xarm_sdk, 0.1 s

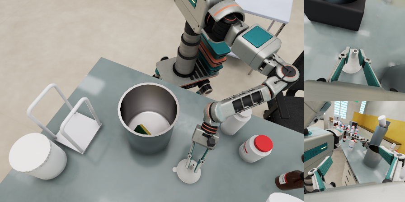R 378 -71 491, -29 94 -15, 84 33 42, 144. L 438 821 104, 50 52 -70, 72 -70 0, 29. Camera 681 937 999, -18 -47 -86, -94 34 1
right.set_servo_cartesian([377.7, -70.9, 490.5, 110.1, -63.3, 179.2])
right.set_gripper_position(849)
left.set_servo_cartesian([437.9, 821.0, 103.8, -179.8, -45.9, 45.6])
left.set_gripper_position(171)

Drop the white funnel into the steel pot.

right.set_servo_cartesian([377.6, -71.0, 490.6, 110.1, -63.3, 179.3])
right.set_gripper_position(850)
left.set_servo_cartesian([437.7, 820.9, 104.2, -179.8, -45.9, 45.6])
left.set_gripper_position(84)
